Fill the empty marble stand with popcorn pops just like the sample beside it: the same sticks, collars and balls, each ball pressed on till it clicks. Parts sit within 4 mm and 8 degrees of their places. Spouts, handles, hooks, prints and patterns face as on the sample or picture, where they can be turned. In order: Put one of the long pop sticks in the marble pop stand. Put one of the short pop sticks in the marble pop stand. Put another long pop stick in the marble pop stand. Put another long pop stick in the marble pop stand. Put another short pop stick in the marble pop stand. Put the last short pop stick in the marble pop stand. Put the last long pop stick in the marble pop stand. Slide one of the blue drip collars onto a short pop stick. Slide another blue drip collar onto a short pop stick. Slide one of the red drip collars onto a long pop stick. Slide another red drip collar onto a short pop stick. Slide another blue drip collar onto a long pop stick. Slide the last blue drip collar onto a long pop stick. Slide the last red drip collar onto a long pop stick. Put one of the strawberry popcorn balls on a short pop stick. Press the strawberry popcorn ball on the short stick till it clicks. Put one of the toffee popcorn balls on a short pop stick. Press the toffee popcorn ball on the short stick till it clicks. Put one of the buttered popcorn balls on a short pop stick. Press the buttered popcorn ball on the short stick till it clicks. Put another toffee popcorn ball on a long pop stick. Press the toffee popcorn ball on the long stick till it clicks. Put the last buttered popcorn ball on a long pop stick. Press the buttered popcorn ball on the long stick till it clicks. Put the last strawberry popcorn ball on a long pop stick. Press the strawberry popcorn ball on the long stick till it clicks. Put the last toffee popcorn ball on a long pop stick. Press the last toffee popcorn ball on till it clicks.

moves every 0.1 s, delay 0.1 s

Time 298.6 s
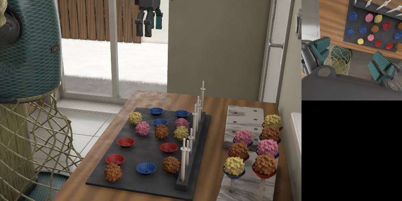C524 R499574568500600500469501405112e402472512

hold
B504500506
B513500520
R503501501 B522501534
B525501537
R502501502 B519500527
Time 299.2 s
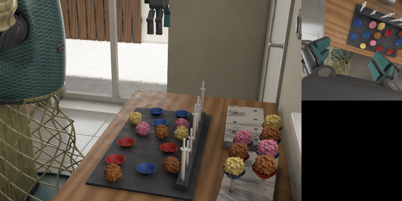C524 R510574577501600501476501403112e414472514

hold
R493496499
hold
hold
hold
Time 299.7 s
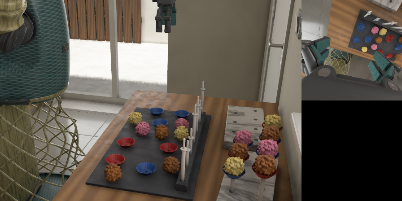C524 R514574581501600500479501402112e424472516

hold
hold
hold
hold
R502496499
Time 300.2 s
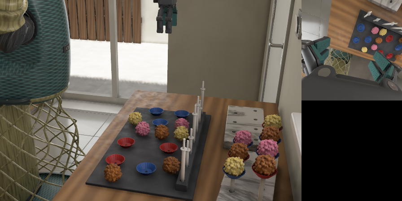C524 R515574581500600500479501402112e424472516

R505493497
R514499493
R524510487499501501460
R532521483499501501460e524515498
R535528481500501500460
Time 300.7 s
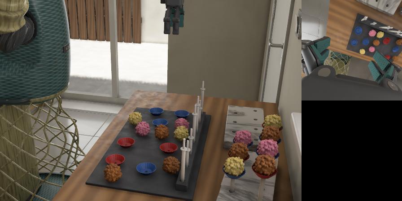C524 R523576576500600500478500402108e427473516

R535532479500501499460
R535532480500501499460
R535532481500501499462e529524497
R534533481e528526496
R529531483
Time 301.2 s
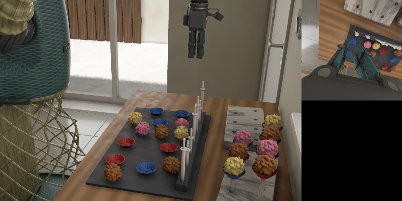C524 R542593565499600500477500403022e443485515

R522527487
R514520493
R506513497
R502506499
R500501500500501500500
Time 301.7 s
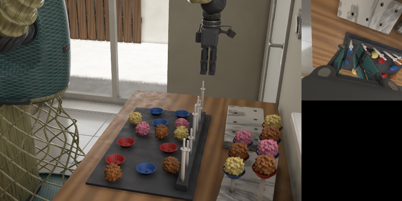C524 R551605560500600500477500403022e453494515

hold
hold
R500508500
R501517500e507508498
R502524500e509511498
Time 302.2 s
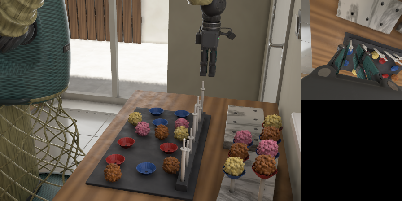C524 R551607560500600500476500403022e454495515

R501527500e510511500
R500523501e508509500
R500516501
R500509500
hold
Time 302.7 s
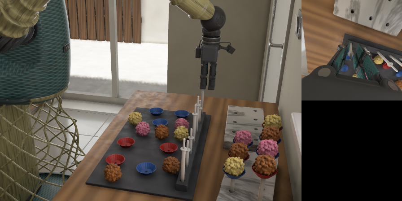C524 R551619560500600500476500403022e458500515

hold
R500500501500500500478
hold
hold
hold
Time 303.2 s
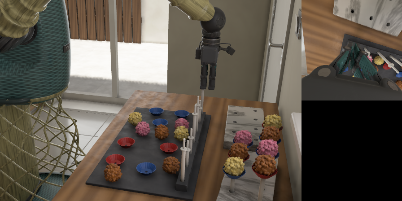C524 R551620560500600500476500403005e459500515

hold
hold
R500494500
R500488500
R501479500
R506474501
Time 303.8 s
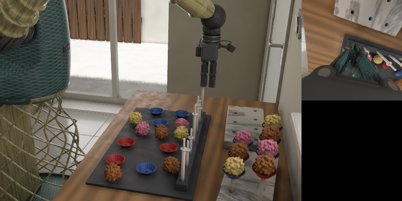C524 R551616560500600500476500403004e458499515

R519476503e503500505
R533482504e514510510
R543489505e523516516
R548492505e527520520
R550494506e528523523
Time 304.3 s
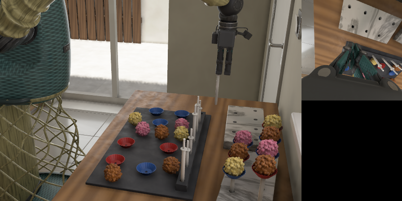C524 R567606562499600500476500403004e463502520

R550495505e529526525
R551496505e530529528
R549498505e530532529
R543501505e527533528
R535504504
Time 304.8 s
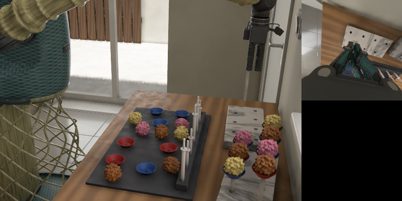C524 R594603564499600501476500403004e480517534

R523506503
R512507501
R504504500
R501501500
hold
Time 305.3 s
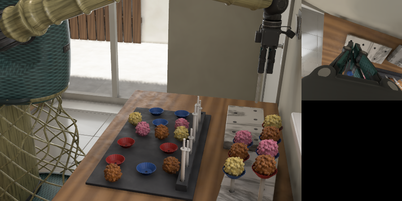C524 R603606565500600500476500403004e487528543

hold
R499505500500500499500
R499509499501500499500
R499513499
R500515499
R500515500
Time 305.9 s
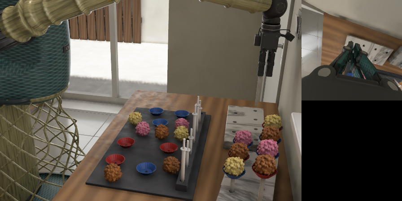C524 R603609565501600501476501403004e487529542

R500512500
R500511500
R500511501
R500511501
R499510500
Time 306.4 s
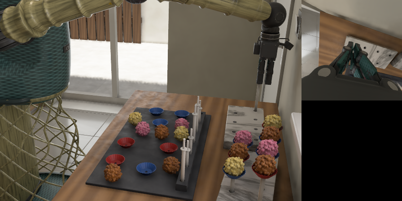C524 R603617565501600501476501403004e488532541

R499508500
R500506500
hold
hold
R500501500500500500516
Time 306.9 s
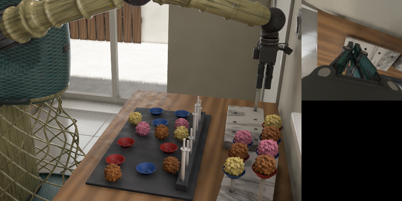C524 R603621565500600501476501403004e489533541

hold
hold
hold
R499498501
R499493501
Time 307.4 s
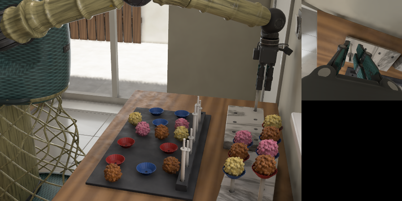C524 R603621565500600501476501403022e489534541

R498486500e497494496
R493476497e492485492
R485469493e486475486
R472471489
R459480485
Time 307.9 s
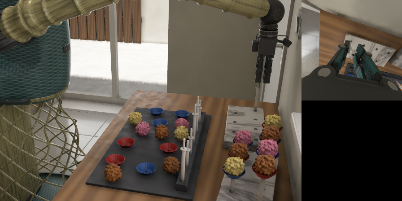C524 R600612563501600501476501403022e485527538

R452492481
R449503480e466471462
R449510480e467478463
R450514480e468481467
R450515480e469484470
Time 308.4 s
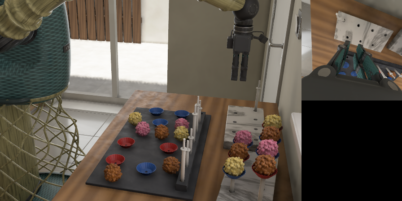C524 R575609554501600501476501403022e467508519

R451515481e470487472
R457517483e474491476
R465517487e481495481
R477515492
R488512496
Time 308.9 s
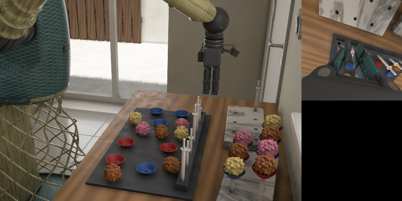C524 R550618544501600501476501403022e452502505

R495507498
hold
hold
R500500501
hold
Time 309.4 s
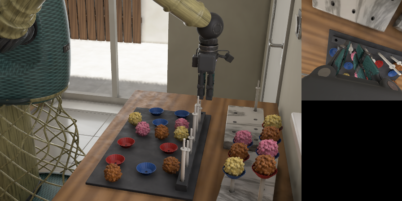C524 R547621543500600501476501403022e451502503

hold
hold
hold
hold
hold
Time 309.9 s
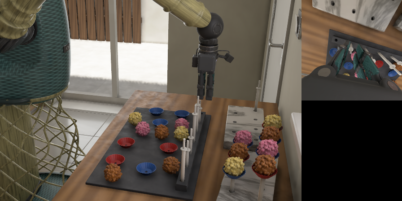C524 R547621543500600501476501403022e451502503

hold
hold
hold
hold
hold
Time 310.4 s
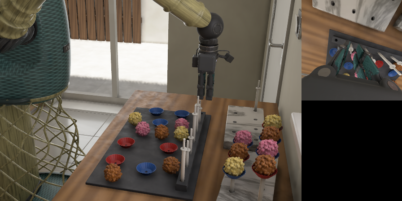C524 R547621543500600501476501403022e451502503

hold
R500505500
R500511499
R500516499
R500518500
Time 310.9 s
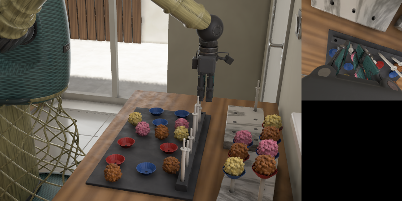C524 R547623543500600501476501403022e452503503

R500515500
R500511500
R499506500
R499502501e500503497
R500500501
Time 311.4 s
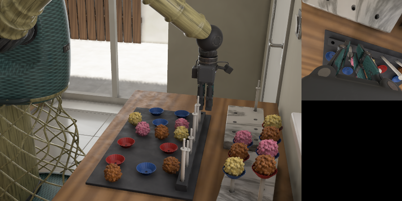C524 R547631542500600501476501403022e455505504

hold
hold
R500499500500499500478
hold
hold
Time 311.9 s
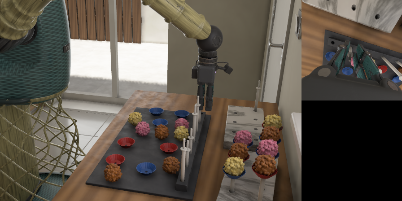C524 R547631542500600501476501403020e455506503

hold
R500500501
hold
hold
hold
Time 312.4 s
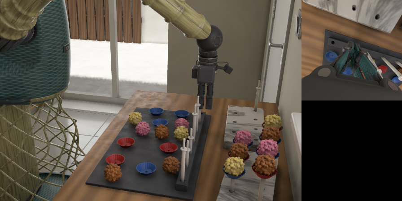C524 R547631542500600501477501403004e455506503

hold
hold
hold
hold
R500495500
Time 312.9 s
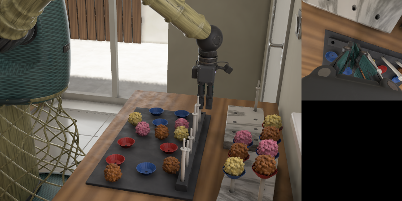C524 R547631542500600501477501403004e455506503

R500489500
R501480501
R505474503
R517476509
R529483515e515504515
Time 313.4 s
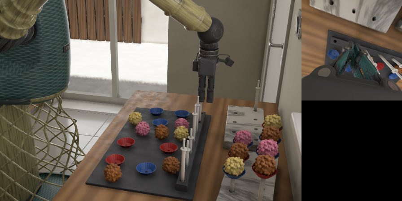C524 R548623543501600501477501403004e452503504

R539490520e525512520
R544494522e529515525
R545497523500501499500e531517528
R544499522e529519528
R539502519e526520526
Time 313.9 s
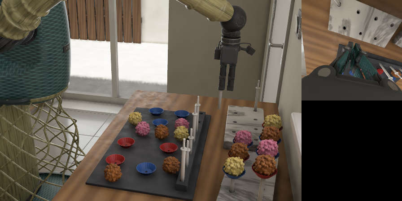C524 R569617553500600501476501403004e466509516

R531505516e522519521
R520507510
R510507505
R503505502
hold
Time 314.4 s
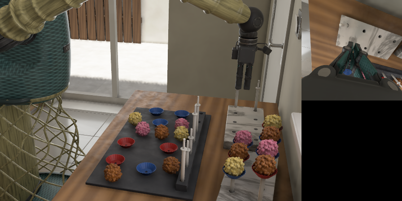C524 R583620560500600501476501403004e476518526

hold
hold
hold
R500506500
R500512499
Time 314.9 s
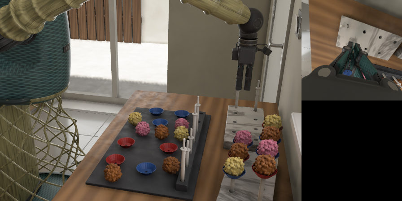C524 R584620560501600501476501403004e476518526

R500514500499500500500
R500512500
R500511500
R500511500
R500511500
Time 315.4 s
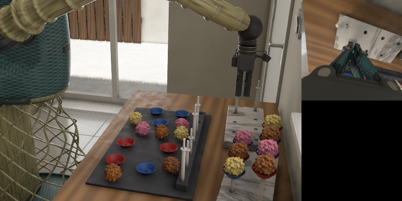C524 R584627560501600500476500403004e478521527

R500510501
R500508501
R500505500
R500502500
hold
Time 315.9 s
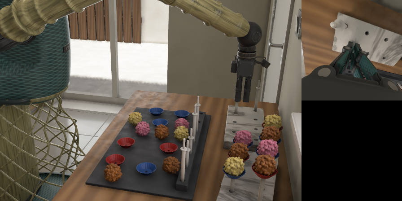C524 R584632560501600500476500403004e479523527

hold
R500501501500500500516
hold
hold
hold
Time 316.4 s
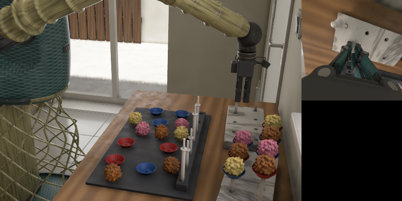C524 R584632560500600500476501403019e480523527

R499496500
R499491500
R498483498e494493494
R495473496
R488465490
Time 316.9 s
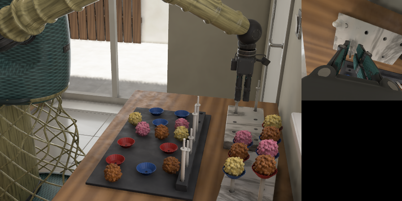C524 R583628560501600500476501403022e478521526

R479463483
R472467476e470474474
R466475470
R463484468
R461489468
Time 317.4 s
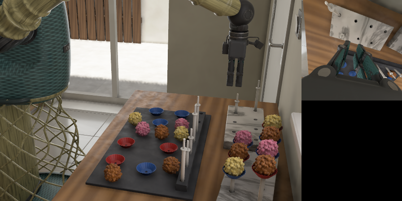C524 R571611549501600500476501403022e464508515

R460493467e464487467
R461495466e464491467
R463498467e466492472
R468501473e471494477
R476504481
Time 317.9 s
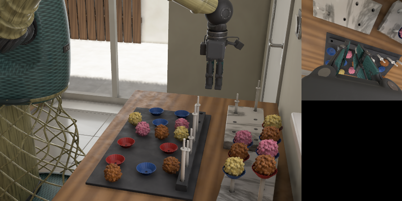C524 R550607531501600501476501403022e444500498

R487506489
R494507495
hold
hold
hold
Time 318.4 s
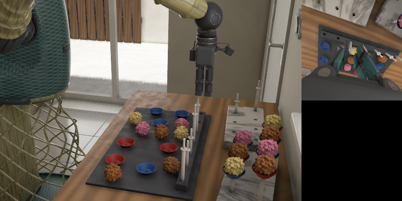C524 R543610525501600501476501403022e439500493

hold
R501506500
R500512500
R500516500
R500517501
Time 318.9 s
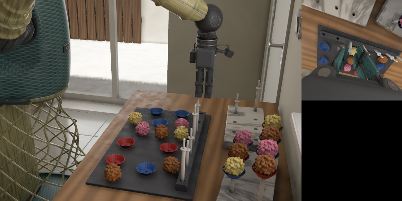C524 R543612525501600500476501403022e440500493

R500515501e505508497
R500511500
R500506500
R500502501
R500500501
